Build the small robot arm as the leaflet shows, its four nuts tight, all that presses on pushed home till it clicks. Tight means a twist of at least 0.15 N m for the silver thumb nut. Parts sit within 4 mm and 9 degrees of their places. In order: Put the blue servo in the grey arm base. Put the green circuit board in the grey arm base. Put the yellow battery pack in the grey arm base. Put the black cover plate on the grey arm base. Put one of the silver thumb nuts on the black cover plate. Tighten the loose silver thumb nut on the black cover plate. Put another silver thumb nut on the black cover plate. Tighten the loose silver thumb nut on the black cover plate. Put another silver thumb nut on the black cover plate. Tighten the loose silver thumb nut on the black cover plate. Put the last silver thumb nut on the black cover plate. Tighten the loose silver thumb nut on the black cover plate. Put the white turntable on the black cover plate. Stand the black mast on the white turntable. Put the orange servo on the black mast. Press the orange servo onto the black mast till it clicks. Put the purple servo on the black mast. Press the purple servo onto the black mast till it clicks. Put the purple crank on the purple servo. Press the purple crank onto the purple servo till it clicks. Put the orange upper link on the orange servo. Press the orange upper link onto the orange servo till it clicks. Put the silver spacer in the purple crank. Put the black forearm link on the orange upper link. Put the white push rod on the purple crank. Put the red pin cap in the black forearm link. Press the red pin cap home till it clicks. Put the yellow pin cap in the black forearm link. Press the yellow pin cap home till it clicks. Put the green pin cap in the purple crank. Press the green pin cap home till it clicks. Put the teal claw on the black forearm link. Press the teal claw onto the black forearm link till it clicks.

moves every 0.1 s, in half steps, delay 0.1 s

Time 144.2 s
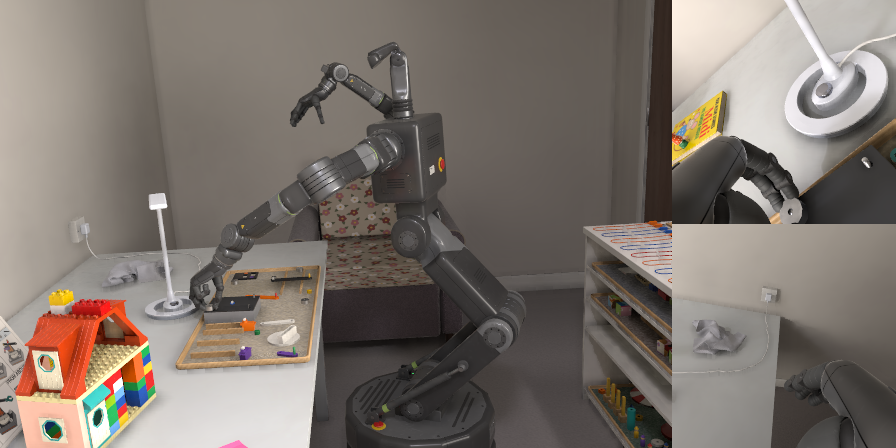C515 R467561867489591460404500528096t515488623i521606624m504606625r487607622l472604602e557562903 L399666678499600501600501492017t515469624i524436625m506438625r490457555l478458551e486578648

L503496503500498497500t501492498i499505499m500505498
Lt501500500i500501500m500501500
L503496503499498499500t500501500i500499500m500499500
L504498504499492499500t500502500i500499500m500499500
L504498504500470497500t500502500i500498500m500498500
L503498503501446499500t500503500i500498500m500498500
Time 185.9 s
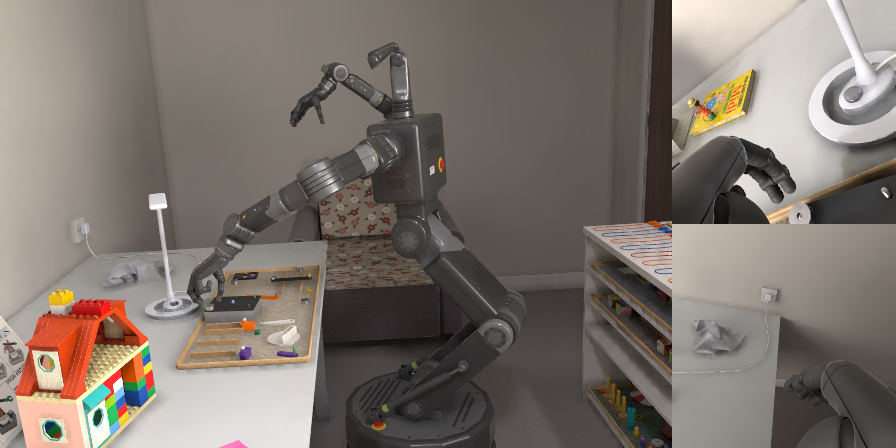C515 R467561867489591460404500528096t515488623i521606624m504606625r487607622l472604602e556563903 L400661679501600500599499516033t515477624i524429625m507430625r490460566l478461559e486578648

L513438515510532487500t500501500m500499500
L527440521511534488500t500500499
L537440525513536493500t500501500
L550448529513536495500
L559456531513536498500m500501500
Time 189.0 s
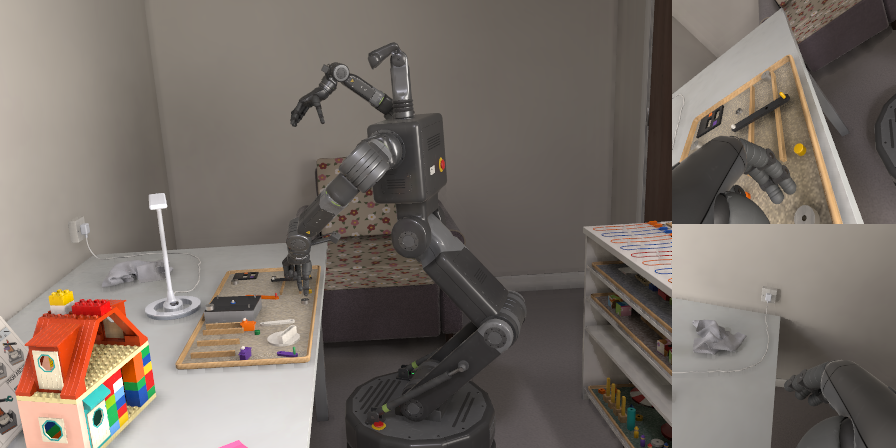C515 R468560867488591460404500528096t515488623i521606624m504606625r487607622l472604602e556563903 L465667702500600501522501402032t515477624i524430625m507430625r490460566l478461559e512570639

hold
hold
L500512503499500499500
L500522503
L501524501497500500500
L500518500
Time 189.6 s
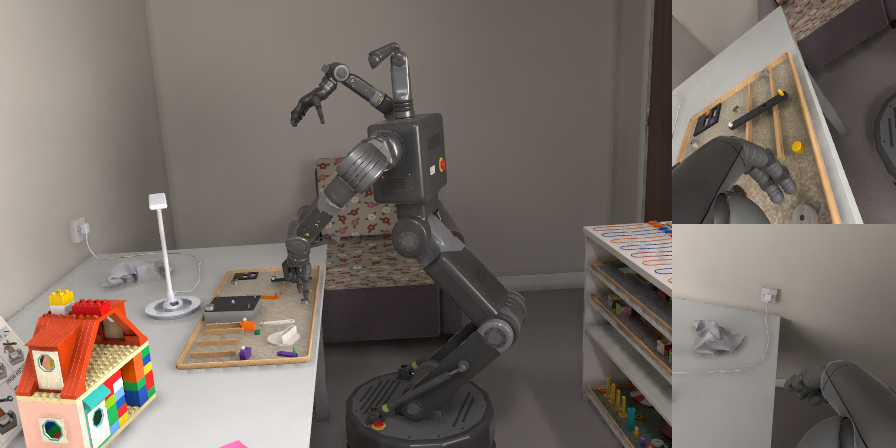C515 R468560867488591460404500528096t515488623i521606624m504606625r487607622l472604602e556563903 L465670703500600500522500402032t515477624i524429625m507430625r490460566l478461559e509571640

L501516501
L500514500
L500512500
L499508501
L500504503
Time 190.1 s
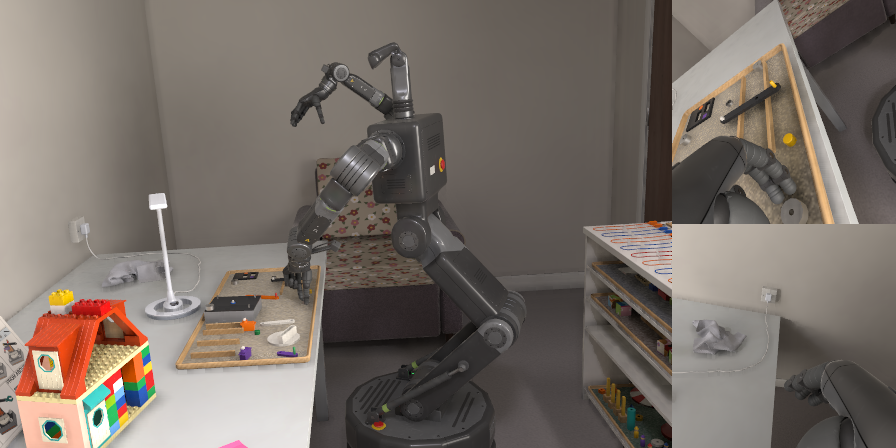C515 R468560867488591460404500528096t515488623i521606624m504606625r487607622l472604602e556563903 L465674703500600499522499402032t515477624i524430625m507430625r490460566l478461559e506572640

hold
hold
Lt500497500i500501500m500503500
Lt500495500i500503500m500505500
hold
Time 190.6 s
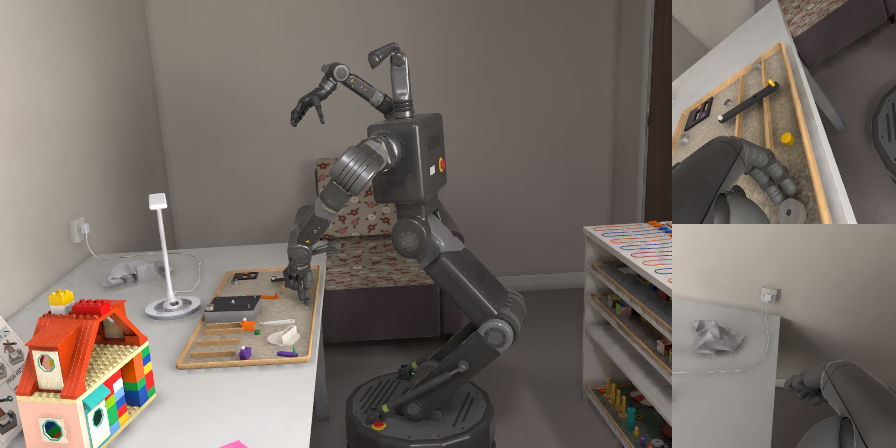C515 R468560867488591460404500528096t515488623i521606624m504606625r487607622l472604602e556563903 L465675703500600499522499402030t515475624i524430625m507432625r490460566l478461559e506572640

Lt500496500i500503500m500505500
Lt500496500i500503500m500505500
Lt500496500i500503500m500505500
Lt500501500i500503501m499500500
Li500503501
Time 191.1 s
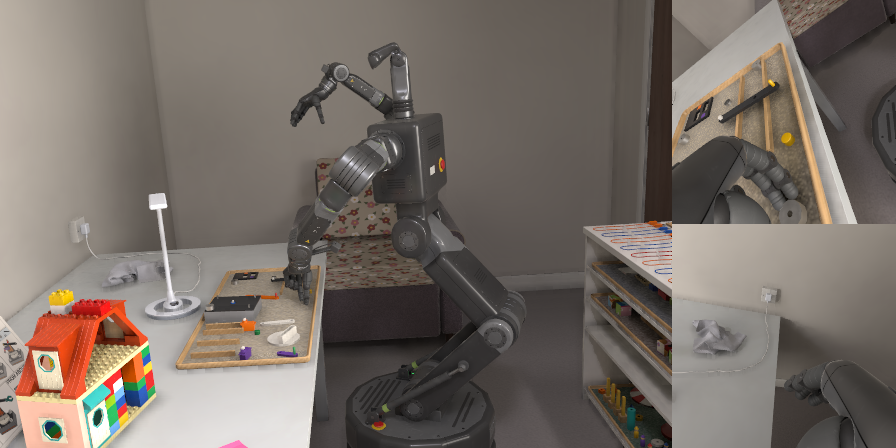C515 R468560867489591460404500528096t515488623i521606624m504606625r487607622l472604602e556563903 L465675703500600499522499402020t515471625i524435625m507437626r490460566l478461559e506572640

Li500505500m500499499
Li500507500
Lt500497499i500502499m500501499
Lt500492498i499502498m500503499r500500499l501500499
Lt501490498m500504499r500500497l501500497
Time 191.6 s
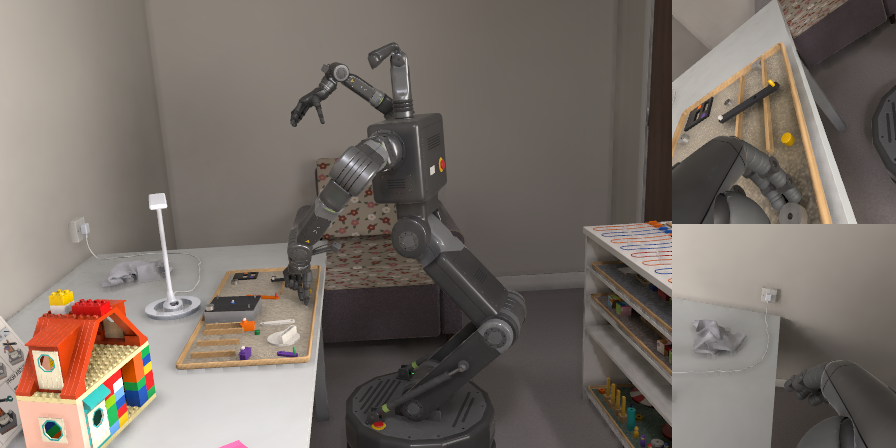C515 R468560867489591460404500528096t515488623i521606624m504606625r487607622l472604602e556563903 L465675703500600499522499402020t515473624i524439626m506437625r490460566l478461559e506572640

L499494501t501492499i499504499
L499488501r500500497l500500497
L500482500t501493498i499506499m500504499r500500497
L500478500l500500498
L500476500t501492498r500500497l501499498
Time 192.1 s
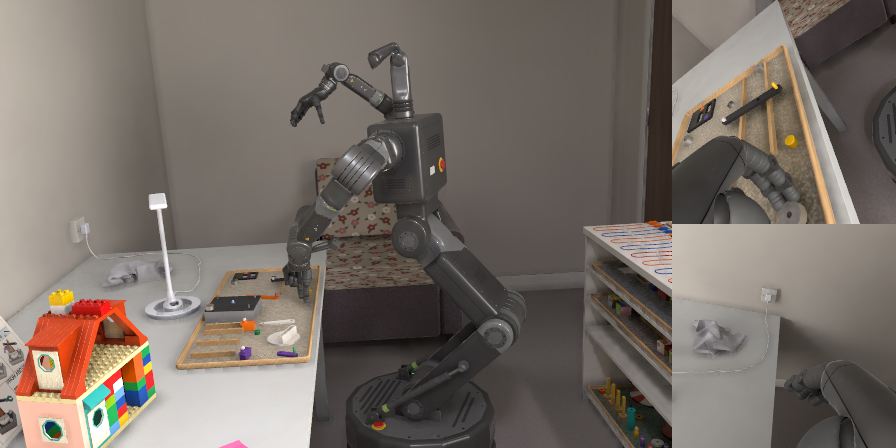C515 R468560867489591460404500528096t515488623i521606624m504606625r487607622l472604602e556563903 L465672703500600499522499402018t515471624i524438626m506437625r490460561l479460555e507571640

L500478500i500504499l501499498
L501486501
Lr500499498l500499498
L499498501
hold
Lr499499499l500500499
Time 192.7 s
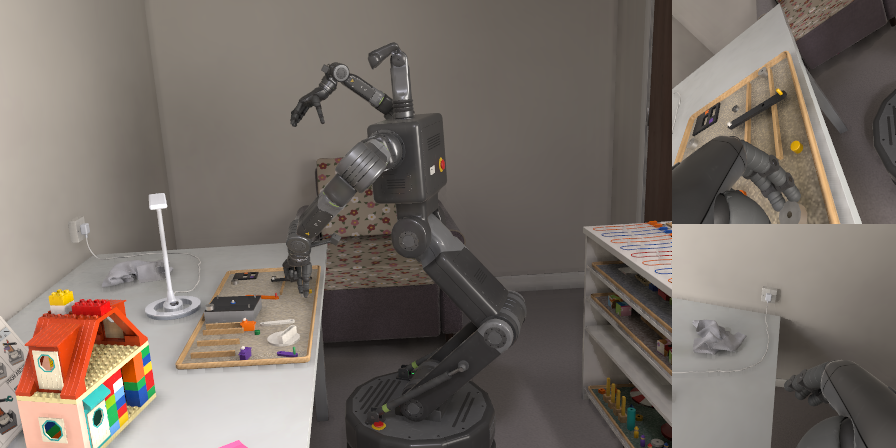C515 R468560867489591460404500528096t515488623i521606624m504606625r487607622l472604602e556563903 L465669703500600499522499402018t515471624i524439626m506438625r490459558l479459552e510570640

L499488501500498500500
L496472502499494499500
L486460498497486500500r500498499
L469458489494476500500e521488498
L450462480493468502500
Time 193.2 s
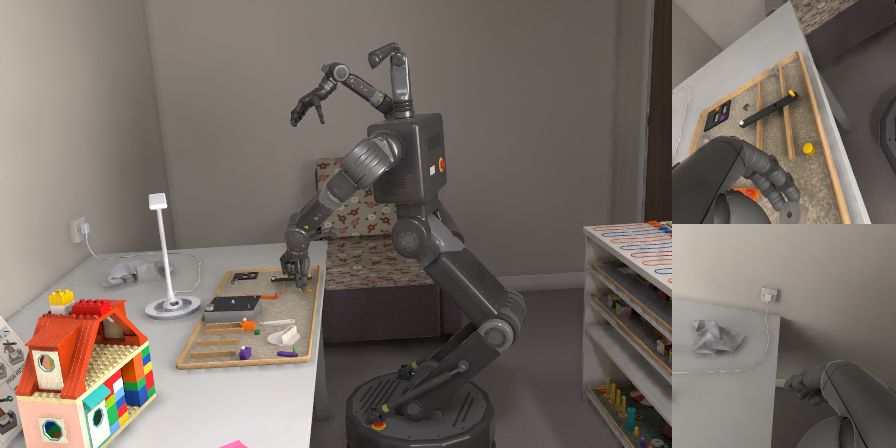C515 R468560867489591460404500528096t515488623i521606624m504606625r487607622l472604602e556563903 L463663702500600498528498404018t515471624i524439626m506438625r490458556l478459551e512568639

L436472475492466503500
L430480466492464503500
L424480461493462504500
L425480454496462504500
L425478451497464506500
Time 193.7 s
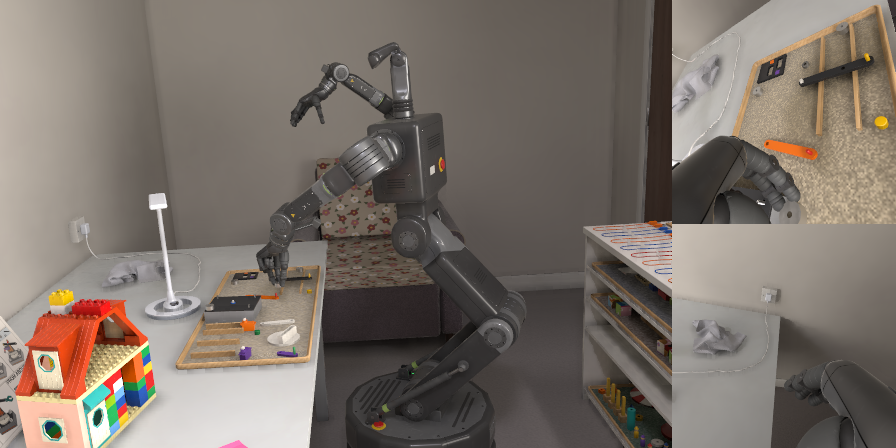C515 R468560867489591460404500528096t515488623i521606624m504606625r487607622l472604602e556562903 L448657695499600492554494416018t515471624i524439626m506438625r490457556l478459551e512566640

L429478447500464506500
L435480444502464504500
L445492448506464503500
L458512454510468501500e492514500
L475530468511478500500
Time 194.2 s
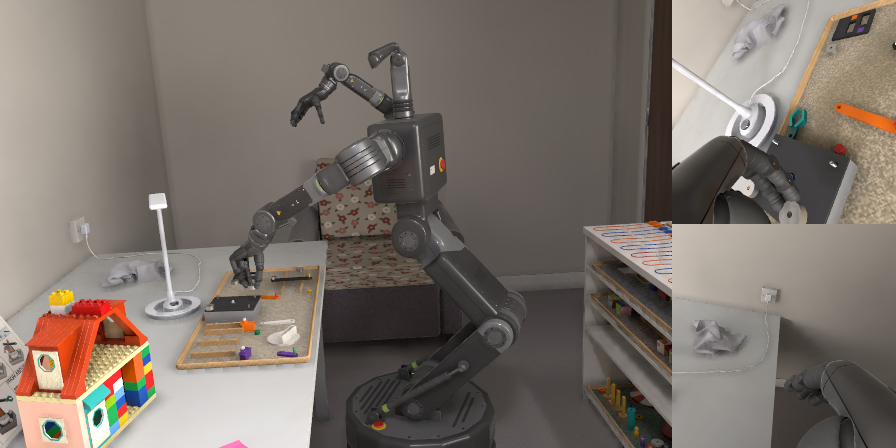C515 R468560867488591460404500528096t515488623i521606624m504606625r487607622l472604602e556562903 L429654680499600494580497440018t515471624i524439626m506438625r490457556l478459551e510567640

L490536485506488500500t502492498
L497528497
L501514501500500500500
hold
hold
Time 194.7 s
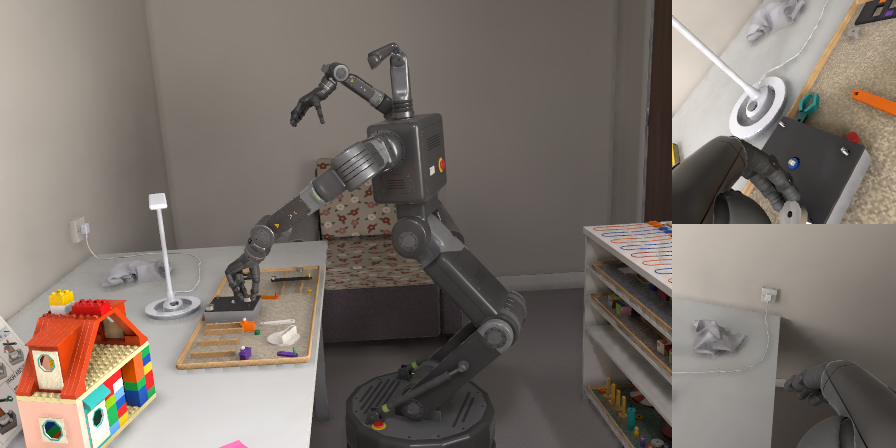C515 R467560867489591460404500528096t515488623i521606624m504606625r487607622l472604602e556563903 L427660677500600498584499446018t516471624i524438626m506438625r490457556l478459551e507569640

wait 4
L501498501
hold
hold
L500498503
hold
Lt500493498m500504498
L500504500
L500508500503500500500
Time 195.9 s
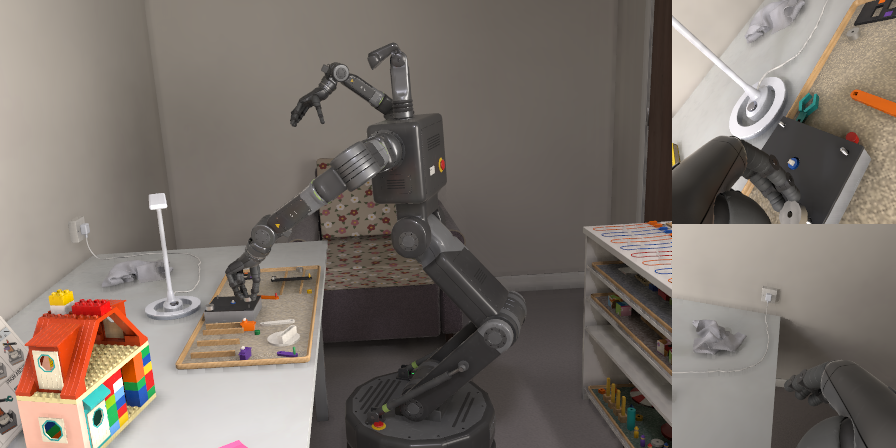C515 R468560867489591460404500528096t515488623i521606624m504606625r487607622l472604602e556563903 L427660677500600498584499446018t516471624i524438626m507438625r490457556l478459551e507569640

L500510500
L499508501
L499506501
hold
hold
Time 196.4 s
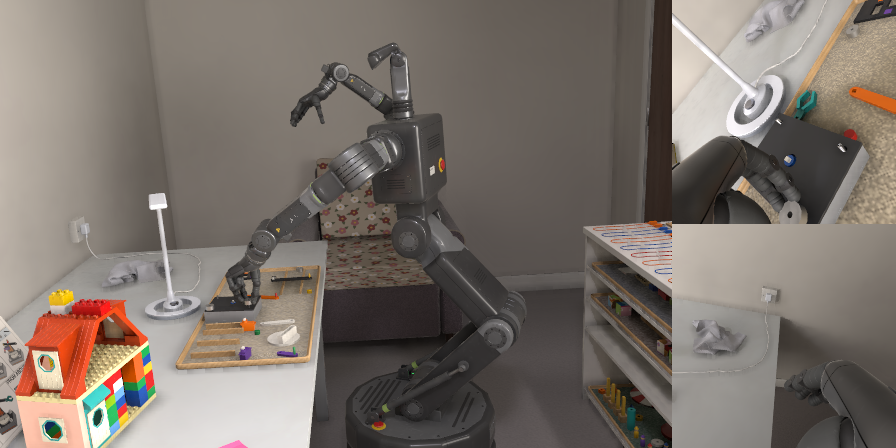C515 R468560867489591460404500528096t515488623i521606624m504606625r487607622l472604602e556563903 L427663677500600500584500446018t516471624i524439626m507438624r490457556l478459551e506570641

hold
L501498501
L501500501501500499500
L501502501
L500502503
L500502503
hold
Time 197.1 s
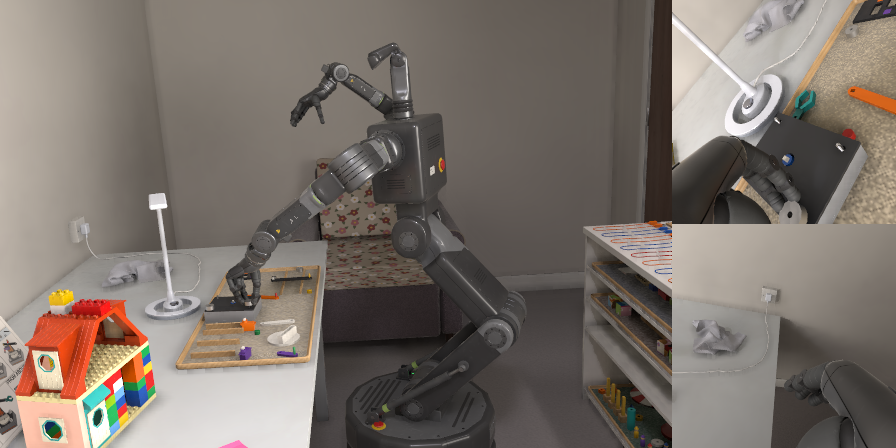C515 R468560867489591460404500528096t515488623i521606624m504606625r487607622l472604602e556563903 L427663677500600500584500446018t516471624i524439626m507438624r490457556l478459551e505570641

L500502500
L500502500
L499502501
L500502503
L501504501
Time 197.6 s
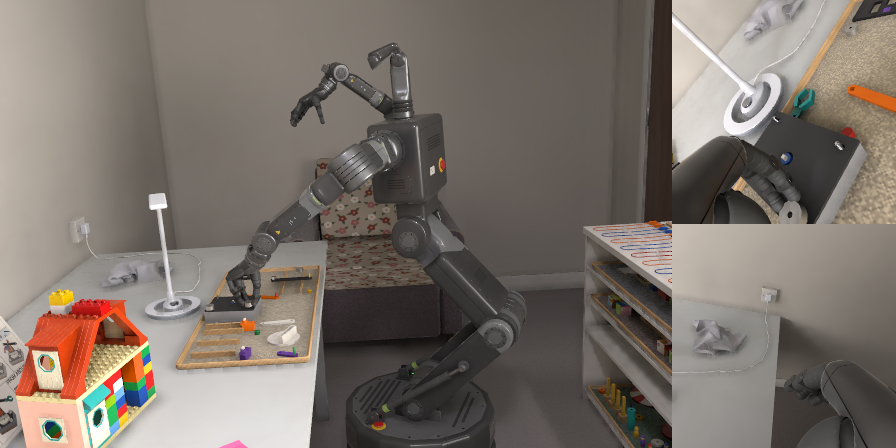C515 R468560867489591460404500528096t515488623i521606624m504606625r487607622l472604602e556563903 L427664677500600500584500446018t516471624i524439626m507438624r490457556l478459551e505570641

L501504501
L500502500
hold
hold
L500500500500518500500
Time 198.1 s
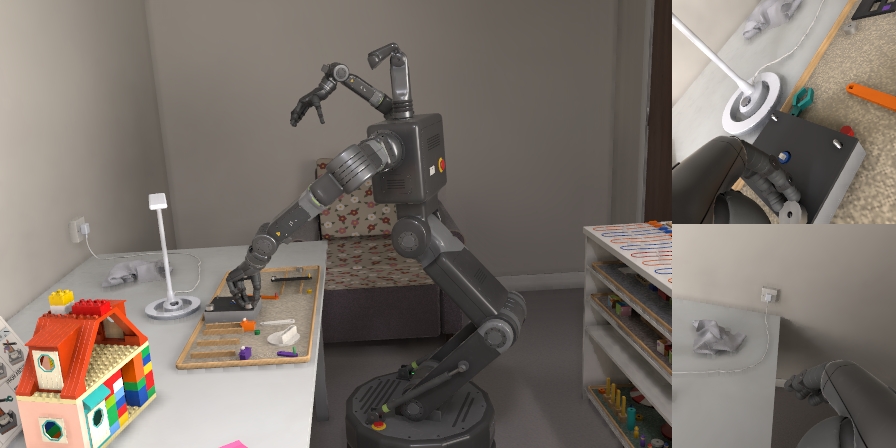C515 R467560867489591460404500528096t515488623i521606624m504606625r487607622l472604602e556563903 L427665677500600500584500446018t516471624i524439626m507438624r490457556l478459551e504571641

L500500500500538500500t500492498i499505498m499504498
L501498501500550500500t500491498m499505498l500499500
L501498501500560500500t500490498i498506498
L500498500500574500500t500489497i498507498m500506498
L499498501500584500500t499492498i499505498m500504498
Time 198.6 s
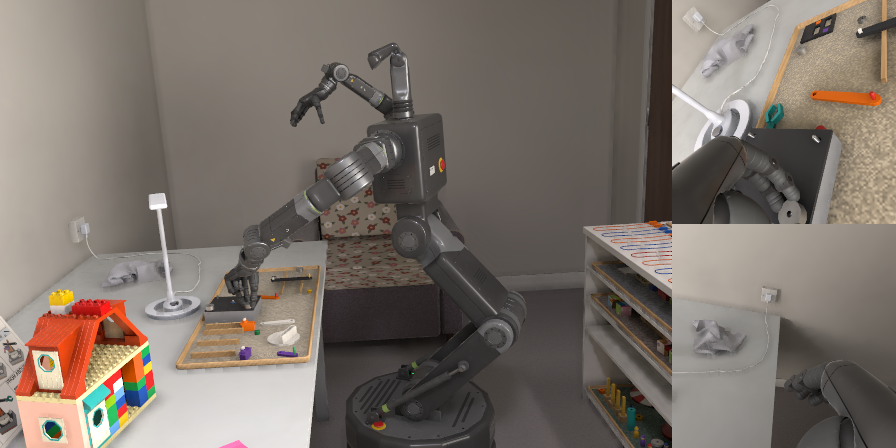C515 R467560867489591460404500528096t515488623i521606624m504606625r487607622l472604602e556563903 L427665677501600500558500418017t516470624i524438625m506438624r490457556l478458551e502575641

L499498501501590501500i499506498
L499498501501590501500t499491498i499507498m500505498
L499498501500590500500t499489497
L499498501499588501500t499488497m500506498
L499498501499588501500
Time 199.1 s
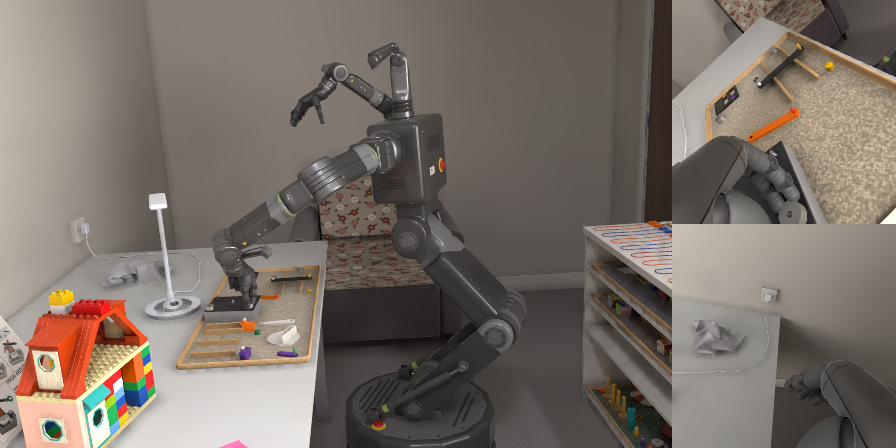C515 R467560867489591460404500528096t515488623i521606624m504606625r487607622l472604602e556563903 L427665677500600501483501401017t516470624i524438625m506438624r490457556l478458551e486577648

L499498501499590501500e430504544
L500498503497590500500i499508498
L499498501497578500500
L499498501499554499500
L499498501500538500500
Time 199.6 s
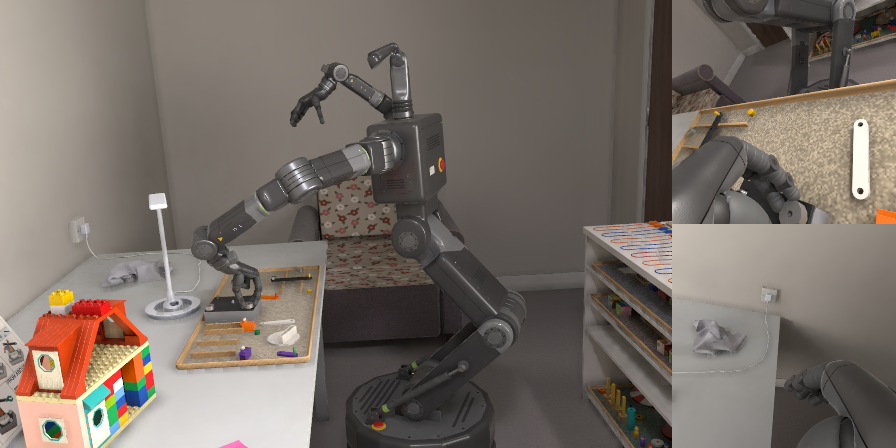C515 R467561867489591460404500528096t515488623i521606624m504606625r487607622l472604602e556563903 L427665677500600501422501437017t516470624i524438626m506438624r490457556l478458551e471579658

L501498501499530501500
L501498501499530501500
L499498501499530501500
L499498501500524500500t498490497i499506498m500505498
Lt498489497i498507498m500506498
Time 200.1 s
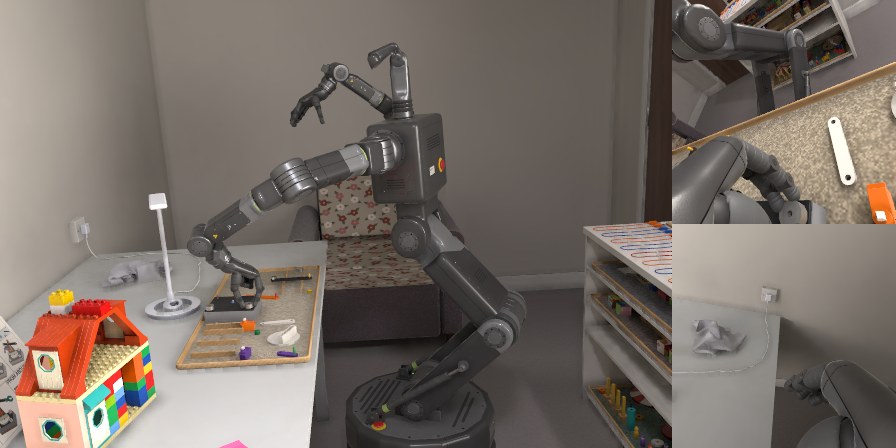C515 R467561867489591460404500528096t515488623i521606624m504606625r487607622l472604602e556563903 L427665677500600501408501460017t516470624i524438626m506438624r490457556l478458551e467579661

Lm500506497
L500498503499500501500
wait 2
Lt499492498i499506498m500505498
L500498503499498501500t500497499i500502499m500502499
L500500503t500501500i500499500m500499500
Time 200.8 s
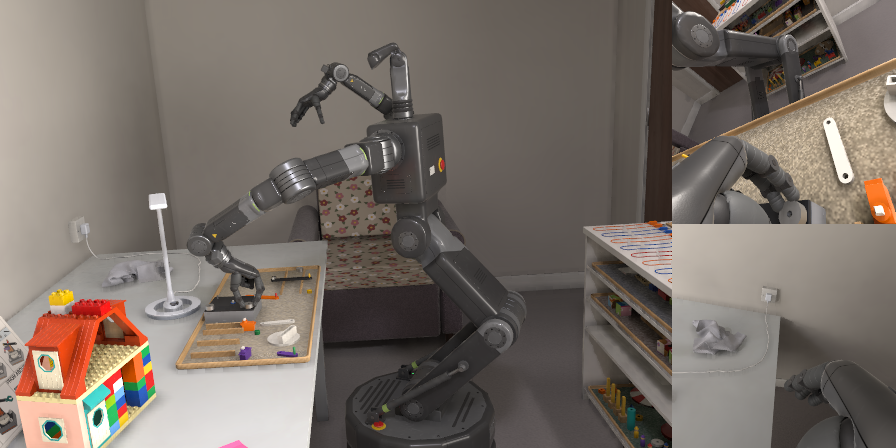C515 R467560867489591460404500528096t515488623i521606624m504606625r487607622l472604602e556563903 L427665677500600501407501463017t515470624i523438626m506438624r490457556l478458551e467579661

L499500501499492501500t500501500i500499500m500499500
L500500500499464501500t500502500i500498500m500498500
L501498501499432499500t500502500i499498500m500498500
L501498499500416500500t500505500i499494500m500494500r500501501l500501501
L501498499500410500500t499505500i500492499m500494500r500500503l500500503
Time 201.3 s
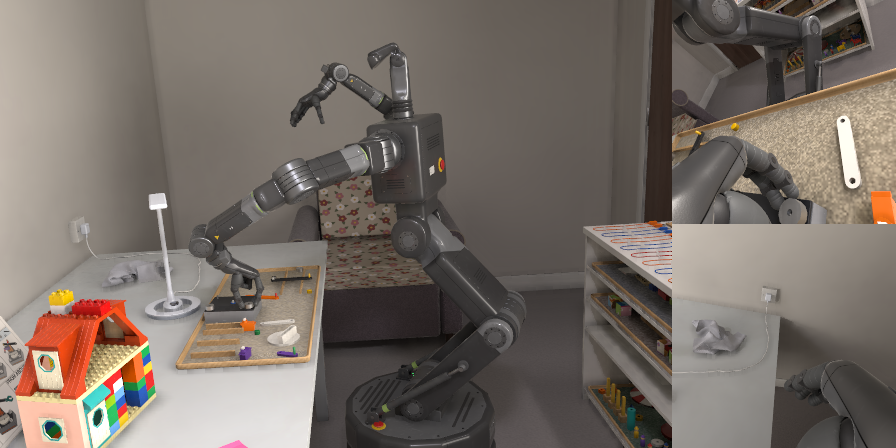C515 R467561867489591460404500528096t515488623i521606624m504606625r487607622l472604602e556563903 L427665677500600499419500442023t516473624i524435626m506435624r490457556l478458551e469579659

L503498500500410500500i500495500m500495501r500501504l500501504
L503498500500412500500r500503505l501502506
L501496501500412500500t500501500r500503504
L501496501500412500500r500502504l500500502
L501498501500412500500r500500502l500500502
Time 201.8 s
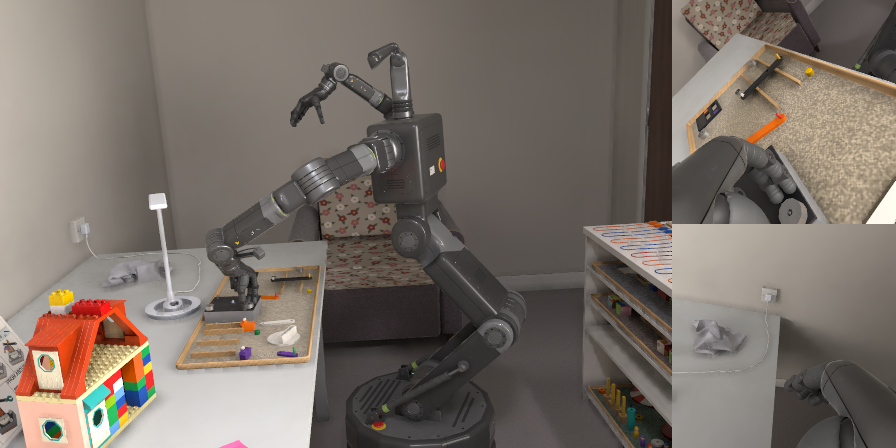C515 R467560867489591460404500528096t515488623i521606624m504606625r487607622l472604602e556563903 L427666677501600499483499401034t515478624i523428626m506429625r490460562l478460557e483578649

L501498501500412500500i501500499r500500502
L503498500499412501500e570490473
L503498500499412501500r500499502
L501496501499424501500
L501496501500440500500l501501500
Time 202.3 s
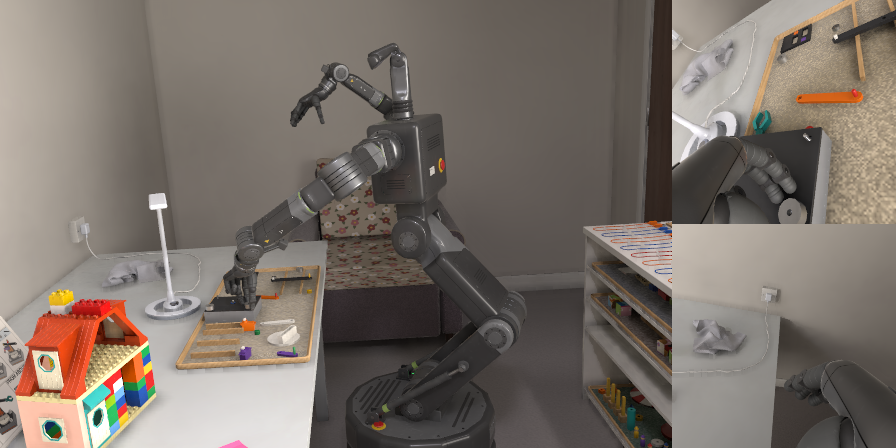C515 R467561867489591460404500528096t515488623i521606624m504606625r487607622l472604602e556563903 L427666677502600499551498414034t515478624i524428625m506429625r490461565l478460559e500575642

L500498503500446500500
L500498503500460500500
L499498504501482501500t500499500m500501500
Lt500495500i500504500m500505500
Lm500505500
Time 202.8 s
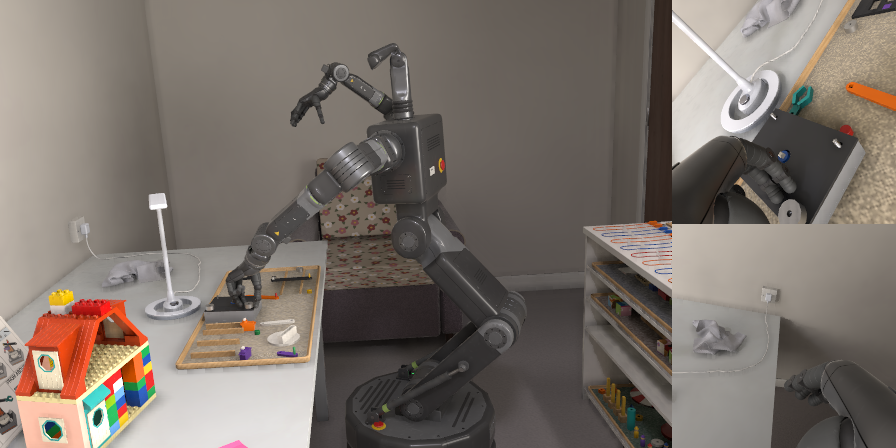C515 R468560867489591460404500528096t515488623i521606624m504606625r487607622l472604602e556563903 L427665677502600500585499447034t515478624i524428625m506429625r490460566l479461559e503569641

Lt500495500i500504500m500505500
Lt500496500i500504500m500505500
L501498501499514499500t500496500i500504500m500505500
L501498501499534499500t500501500i500504500m500505500
L500498503500550500500i500504501m500501500
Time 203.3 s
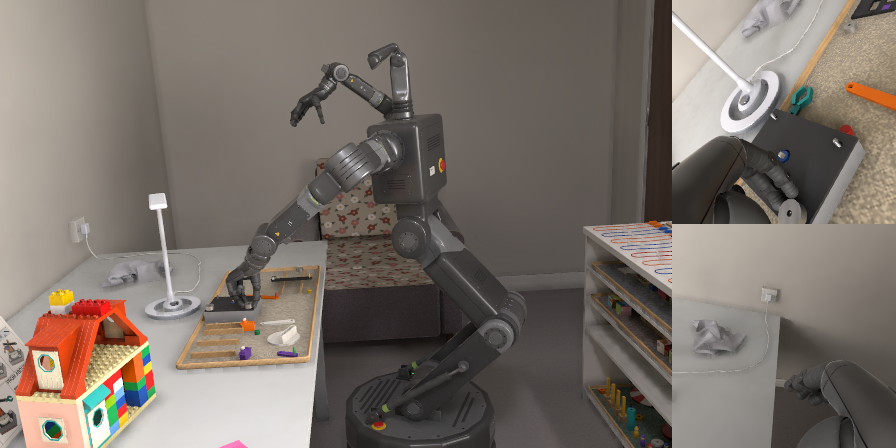C515 R468560867489591460404500528096t515488623i521606624m504606625r487607622l472604602e556563903 L427666677502600500583499444021t515471625i524435625m506437626r490460566l479461559e503570641

L500500503501560501500i500504500m500500499
L501498501501572501500t500497500i499500500m500503499
L501498501500584500500t500491498i499502498m500505498r500500498l500499499
L500498500500588500500t501487497i499504498m500507497r500500497l500500497
L500498503500588500500t500491498m500506498r500500497l501500497
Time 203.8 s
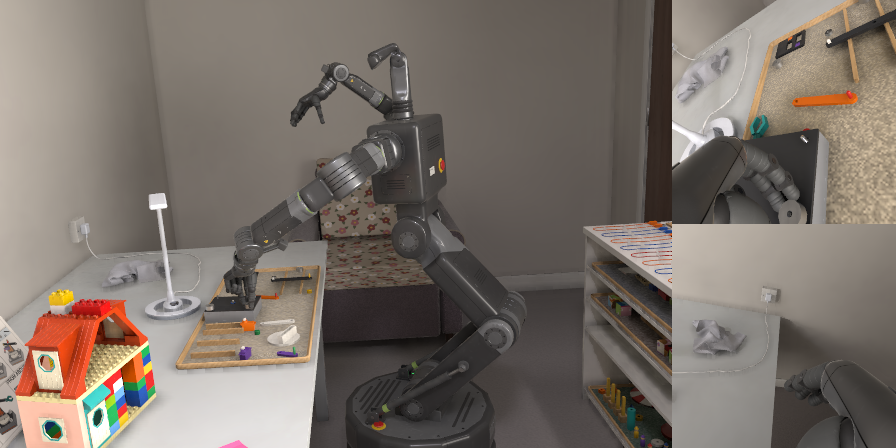C515 R468560867489591460404500528096t515488623i521606624m504606625r487607622l472604602e556563903 L427666677501600500540499408019t515471624i524437625m506438626r490460566l479461559e497576643

L500498503500590500500r500500497l501500497
L501498501500588500500r500500497
L501498501500588500500t499490497m500506498r500500497l500500498e432508540
L501498501500590500500t499488497i499505499m500507497r500500497l500500498
L501498501500590500500t499490497i499504499m500506497l500499498
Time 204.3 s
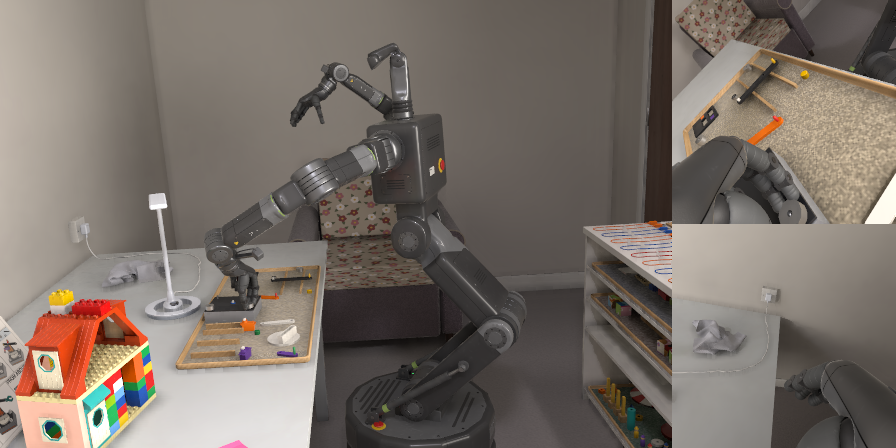C515 R467560867489591460404500528096t515488623i521606624m504606625r487607622l472604602e556563903 L427666677501600500464500407017t516471624i524437625m506439626r490460561l479461555e480579651

L501498501500588500500t499489497i499505499m500507497r500499497l500499498
L501498501499588501500l500499498e456500535
L501498501499576501500
L500496500499544501500r499499499l500499499
hold
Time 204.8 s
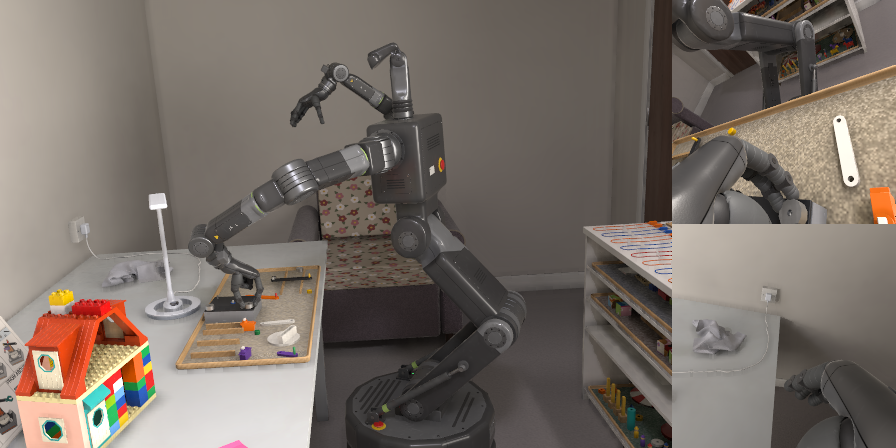C515 R467561867489591460404500528096t515488623i521606624m504606625r487607622l472604602e556563903 L427666677500600500410500457017t516470624i524437625m506439625r490459557l479459552e468580660

hold
Lr500499499
Lt499490497
Lt499496499i500502499m500503499
L500498500500498497500t500501500i500499500m500499500r500501500
L501498499t500501500i500499500m500499500
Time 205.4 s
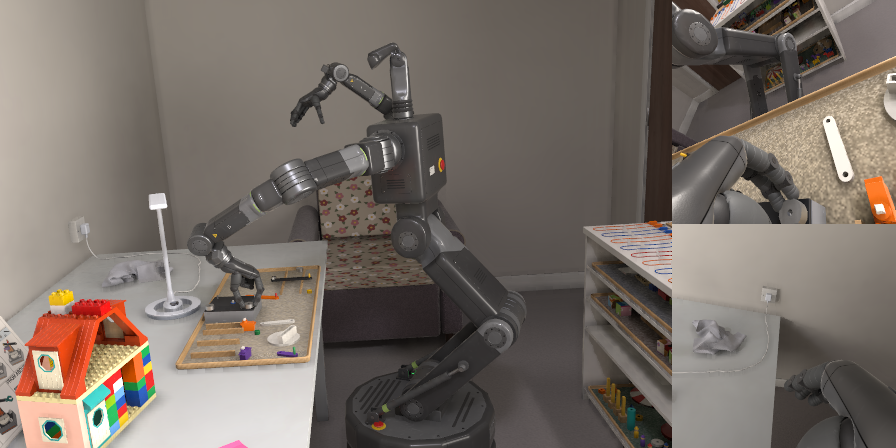C515 R467561867489591460404500528096t515488623i521606624m504606625r487607622l472604602e556563903 L427666677500600500407500463018t516470624i524436625m506438626r490458556l478459551e467580661

L503498497500496500500t500502500i500498500m500499500
L504498498499472501500t500502500i500498500m500498500
L503498500500438500500t500504500i500496500m500495499r500500501
L503498500500416500500t500506500i500494500m500491499r500501504l501502503
L501498499501412501500t499504500m500493500l500502505
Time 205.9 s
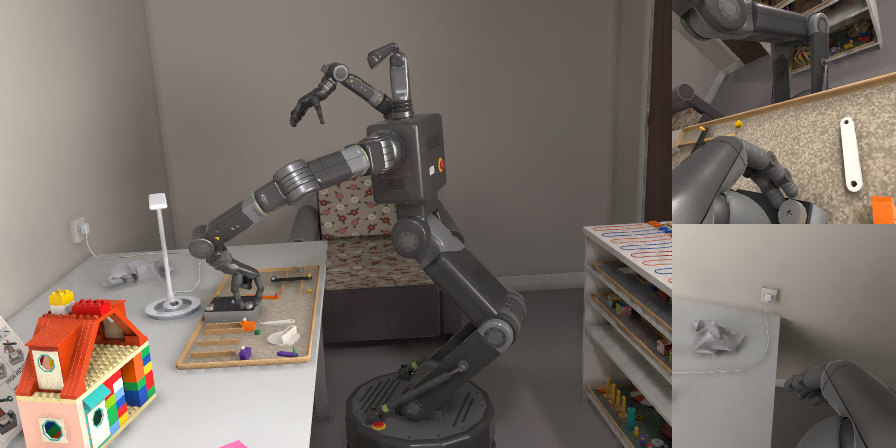C515 R467561867489591460404500528096t515488623i521606624m504606625r487607622l472604602e556563903 L427666677501600500417500445025t516473624i524433625m506434626r490459557l478459551e469580659

L503496500501412501500m500497500r500501507
L503496500501410501500
L501496501501410501500r500499503l501500502
L501498501501412501500r500500502
L501498501501412501500l500500502
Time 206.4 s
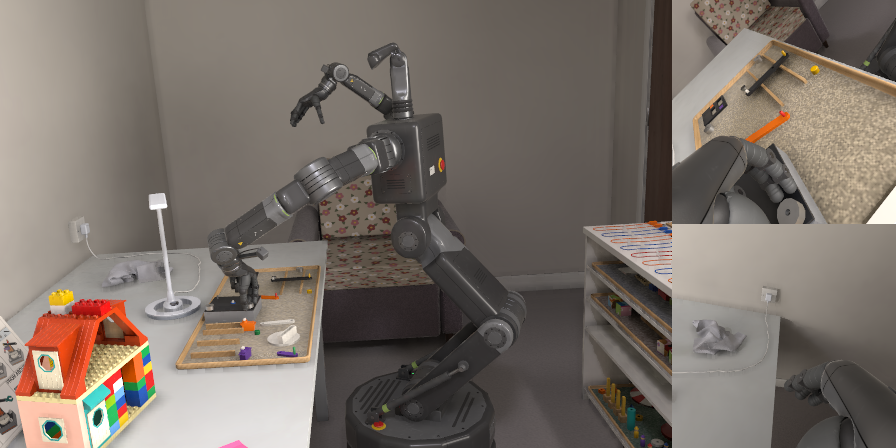C515 R467560867489591460404500528096t515488623i521606624m504606625r487607622l472604602e556563903 L427666677500600500488500401034t515478624i524428625m506428625r490460565l479461557e484578649

L501498501500410500500r500500501l500500502
L501496501500412500500e570486473
L501496501501414501500
L502498504501424501500
L503498503501440501500
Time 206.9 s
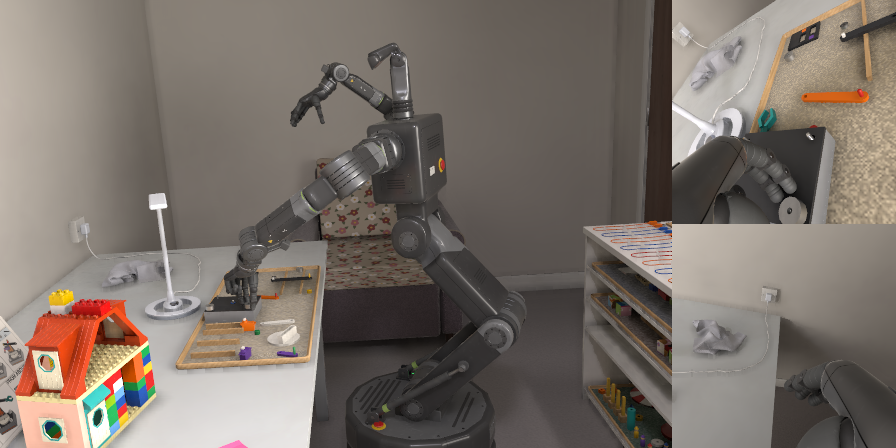C515 R467561867489591460404500528096t515488623i521606624m504606625r487607622l472604602e556563903 L427666677500600500555500417034t515478624i524428625m506428625r490460566l479461559e500574642

L500498503500450500500
L499498501500456500500
L499498504501474501500
Lt500497500i500503500m500503500
Lt500495500i500505500m500505500
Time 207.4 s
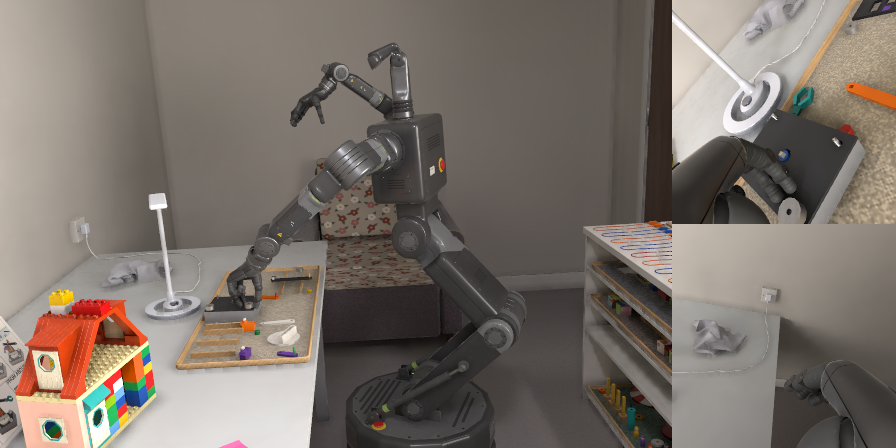C515 R467560867489591460404500528096t515488623i521606624m504606625r487607622l472604602e556563903 L427666677499600501585502447034t515477624i524429625m506428625r490460566l479461559e503568641

Li500505500m500505500
Lt500496500i500505500m500505500
L501498501499506499500t500496500i500505500m500505500
L500498500499522499500t500496500i500505500m500505500
L500500500499538499500t500496500i499500500m500503500
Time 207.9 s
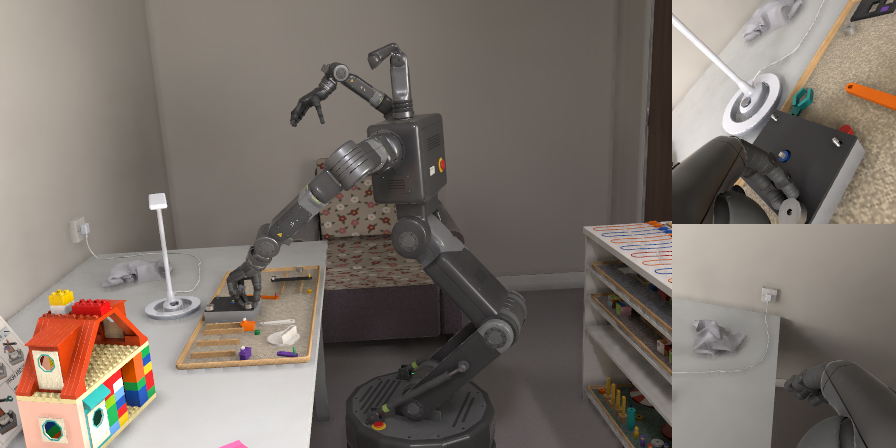C515 R468560867489591460404500528096t515488623i521606624m504606625r487607622l472604602e556563903 L427665677499600501584501446021t515471624i524435626m506435625r490460566l479461559e503568641

L501498501500548500500t500498499i499503499m500502499
L501498501500558500500t500493498i499505498m500503498r500500498l500500499
L501498501500574500500t500490497i499508498m500505498r500500497l501500497
L501498501500584500500t500492498i499506498r500500497
L501498501500588500500r500500497l501499497
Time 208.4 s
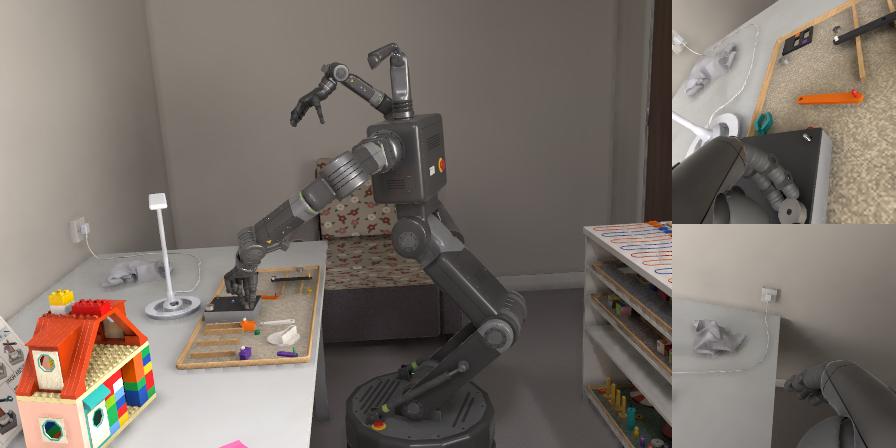C515 R467560867489591460404500528096t515488623i521606624m504606625r487607622l472604602e556563903 L427666677500600501544501410018t515469624i524436625m506437625r490460564l479461557e500574642

L501498501500588500500r500500497
L501498501500590500500t501492498i499506499r500500497l500500498
L501498501499588499500r500500497l500500498
L501498501497588500500t501491498l500500498e432508540
L504498501497588500500r500499497l500499498
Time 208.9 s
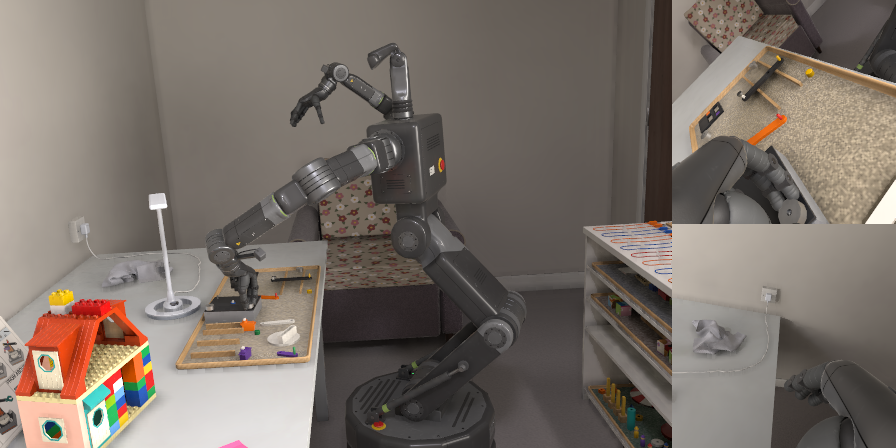C515 R467561867489591460404500528096t515488623i521606624m504606625r487607622l472604602e556563903 L427666677500600501468501405018t515469624i524437626m506437625r490460559l479460553e482578649

L503498500499590499500t501490497
L503498500499590499500m500505498l500499499
L503498500499588499500r499499499l500499499e457502536
L503498500500568500500t501489497
L503496500500534500500r500499499
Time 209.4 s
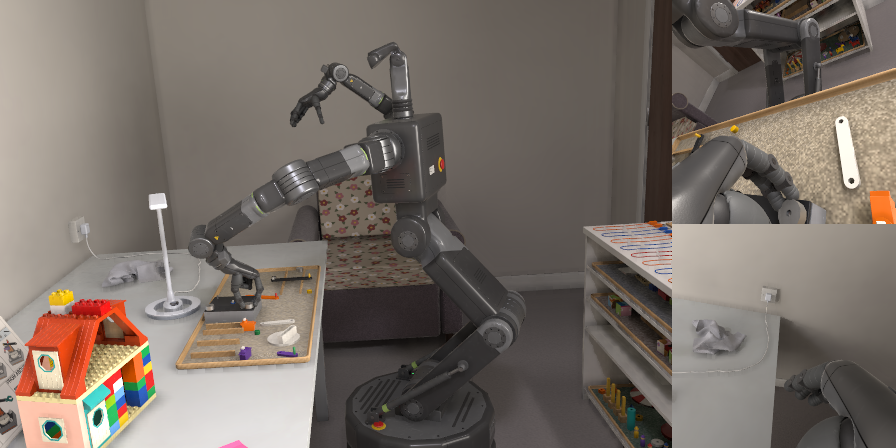C515 R467561867489591460404500528096t515488623i521606624m504606625r487607622l472604602e556562903 L427666677501600500411501455018t515470624i524437626m506437625r490459557l478458551e469580660

Li499506498r500498499
hold
hold
L503498500t501491498i500504499
L503498500499498501500t501497499i500501499m500501499
Lt500501500i500499500m500499500
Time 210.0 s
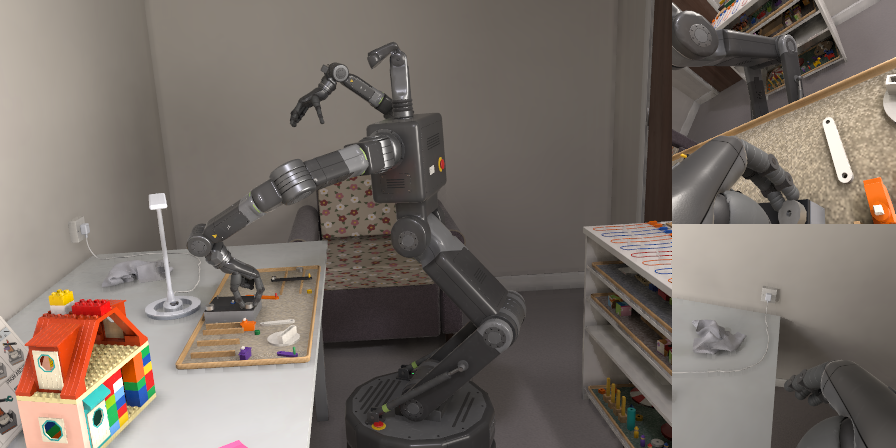C515 R467561867489591460404500528096t515488623i521606624m504606625r487607622l472604602e556562903 L427666677501600500407501463018t514470624i524437625m506437625r490457556l478458551e467580661

L501498501499492501500t500501500i500498500m500498500
L501498501500462500500t500501500i500498500m500498500
L501498501500432500500t500502500i500497500m500498500
L501498499500414500500t501506500i500494500m500494500r500501501l500501501
L501496501500412500500t501506500i500494500m500494500r500502504l500500503
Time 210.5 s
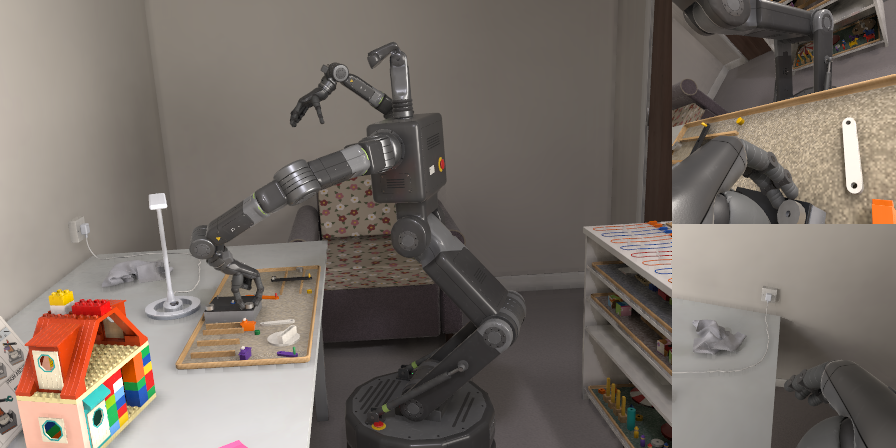C515 R467561867489591460404500528096t515488623i521606624m504606625r487607622l472604602e556562903 L427666677500600499423500436024t514473624i524434625m506434625r490457556l478458551e470580659

L501496501500410500500t501504500r500501503l500501503
L501496501499410501500t500501500m500498500r500501506l501502506
L501496501500410503500
L500496503501412501500r500500504l500500503
L501496501501412501500r500500502l500500502e569486469
